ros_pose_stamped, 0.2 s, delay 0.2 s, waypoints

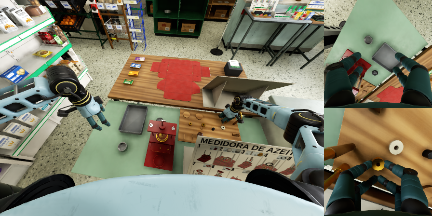R 477 -460 29, 0 0 -100, -31 95 0, 21, tips 19 -18 130, 19 19 131, -19 5 126, -19 -7 127. L 359 268 296, 0 0 -100, 87 50 0, 72, tips 19 44 131, 19 -44 131, -19 -44 131, -19 44 131. Base. Camera 124 -2 730, 55 -1 -84, -2 -100 0
right_pose: {position: {x: 0.4767, y: -0.4595, z: 0.0286}, orientation: {x: -0.158, y: 0.987, z: 0.002, w: 0.000}}
right_gripper: {position: 0.0207}
right_thumb: {thumb_x: 0.0186, thumb_y: -0.0181, thumb_z: 0.1303}
right_index: {index_x: 0.0186, index_y: 0.0188, index_z: 0.1309}
right_middle: {middle_x: -0.0186, middle_y: 0.0053, middle_z: 0.1265}
right_ring: {ring_x: -0.0186, ring_y: -0.0068, ring_z: 0.1268}
left_pose: {position: {x: 0.3594, y: 0.2685, z: 0.2957}, orientation: {x: -0.502, y: -0.865, z: -0.001, w: 0.001}}
left_gripper: {position: 0.0722}
left_thumb: {thumb_x: 0.0186, thumb_y: 0.0442, thumb_z: 0.1311}
left_index: {index_x: 0.0186, index_y: -0.0442, index_z: 0.1311}
left_middle: {middle_x: -0.0186, middle_y: -0.0441, middle_z: 0.1310}
left_ring: {ring_x: -0.0186, ring_y: 0.0440, ring_z: 0.1307}
base: {forward: 0.0000, left: 0.0000, turn_left: 0.000}

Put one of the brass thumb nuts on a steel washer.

right_pose: {position: {x: 0.4768, y: -0.4598, z: 0.0387}, orientation: {x: -0.157, y: 0.988, z: 0.002, w: 0.001}}
right_gripper: {position: 0.0065}
right_thumb: {thumb_x: 0.0186, thumb_y: -0.0047, thumb_z: 0.1256}
right_index: {index_x: 0.0186, index_y: -0.0012, index_z: 0.1229}
right_middle: {middle_x: -0.0186, middle_y: -0.0015, middle_z: 0.1235}
right_ring: {ring_x: -0.0186, ring_y: 0.0000, ring_z: 0.1236}
left_pose: {position: {x: 0.3590, y: 0.2691, z: 0.2960}, orientation: {x: -0.503, y: -0.864, z: 0.001, w: -0.001}}
left_gripper: {position: 0.0719}
left_thumb: {thumb_x: 0.0186, thumb_y: 0.0441, thumb_z: 0.1311}
left_index: {index_x: 0.0186, index_y: -0.0439, index_z: 0.1311}
left_middle: {middle_x: -0.0186, middle_y: -0.0438, middle_z: 0.1310}
